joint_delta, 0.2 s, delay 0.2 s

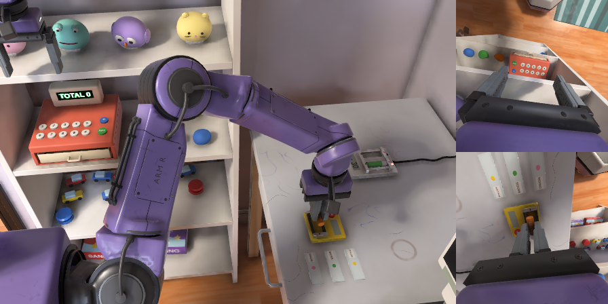R joints 137 13 -64 102 60 -63 -70, 300 -620 821, 0 0 -100, 0 100 0, 13. L joints 123 -13 76 25 -1 -142 96, 556 -30 1078, 0 0 -100, 0 100 0, 94. Torso joints 598. Camera -250 -364 1586, 70 -7 -71, -11 -99 -1

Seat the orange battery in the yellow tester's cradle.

R484519520503503536480487 L500501500502500501500500
